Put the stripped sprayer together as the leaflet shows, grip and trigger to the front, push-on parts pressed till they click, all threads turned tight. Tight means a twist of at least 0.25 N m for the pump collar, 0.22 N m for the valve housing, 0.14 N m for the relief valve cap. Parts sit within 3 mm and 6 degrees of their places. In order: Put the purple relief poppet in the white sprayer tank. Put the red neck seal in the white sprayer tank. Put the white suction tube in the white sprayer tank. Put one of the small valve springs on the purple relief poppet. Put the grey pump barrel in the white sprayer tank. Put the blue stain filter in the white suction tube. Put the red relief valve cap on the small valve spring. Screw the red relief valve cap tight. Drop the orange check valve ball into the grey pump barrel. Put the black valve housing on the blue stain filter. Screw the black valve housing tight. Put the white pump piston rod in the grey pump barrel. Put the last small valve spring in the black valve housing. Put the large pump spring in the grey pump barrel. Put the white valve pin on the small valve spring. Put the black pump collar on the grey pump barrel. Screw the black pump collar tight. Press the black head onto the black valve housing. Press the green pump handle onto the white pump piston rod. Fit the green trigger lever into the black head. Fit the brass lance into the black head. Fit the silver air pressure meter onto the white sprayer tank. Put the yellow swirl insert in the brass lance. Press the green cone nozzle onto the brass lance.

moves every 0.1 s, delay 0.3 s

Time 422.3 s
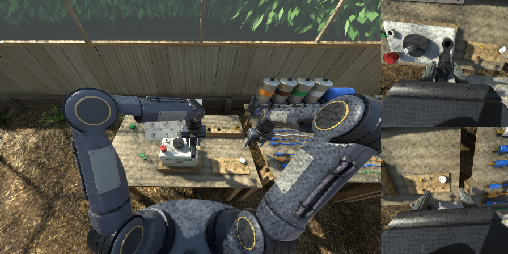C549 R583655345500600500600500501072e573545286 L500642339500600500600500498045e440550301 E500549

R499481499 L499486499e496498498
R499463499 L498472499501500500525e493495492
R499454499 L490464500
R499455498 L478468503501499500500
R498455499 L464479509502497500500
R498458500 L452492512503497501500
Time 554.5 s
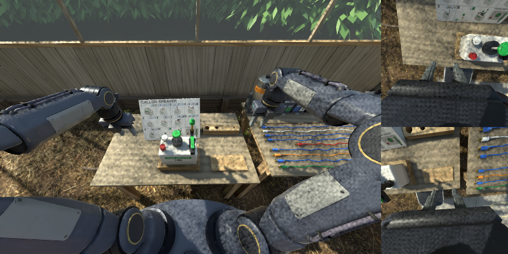C549 R576612345499600502600501500038e571537268 L422617338500599515600500501044e416537254 E500549

L450492508494500500500
L469495505496500500500
L489498502
hold
hold
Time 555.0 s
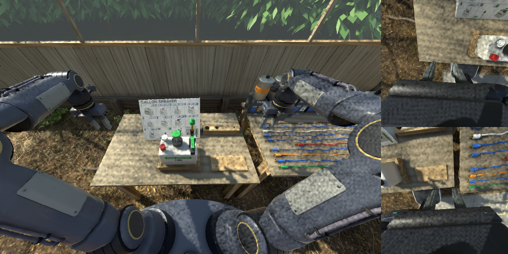C549 R584613344500600500600500501038e572538268 L394613343501600502600499500044e412541267 E500549

R500499499
hold
hold
hold
hold
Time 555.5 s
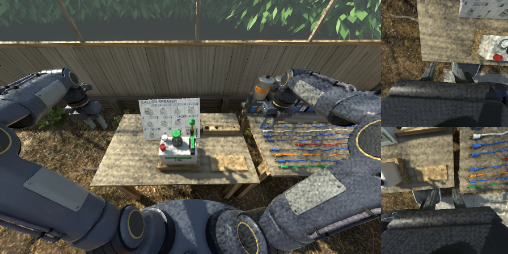C549 R584613344500600500600500501038e572538268 L391613344500600500600500500044e412542269 E500549

hold
hold
hold
hold
hold
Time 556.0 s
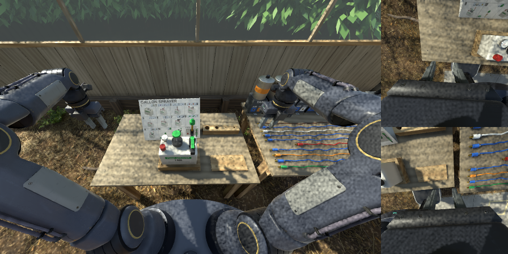C549 R583613344500600500600500501038e572538268 L391613344500600500600500500044e412542269 E500549

hold
hold
hold
hold
hold
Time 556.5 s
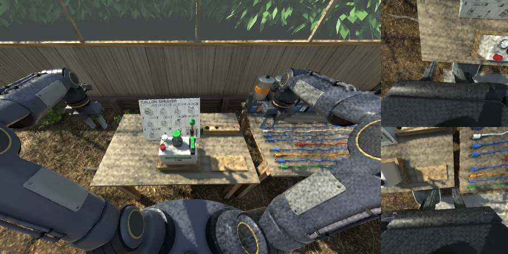C549 R583613344500600500600500501038e572538268 L391613344500600500600500500044e412542269 E500549

done
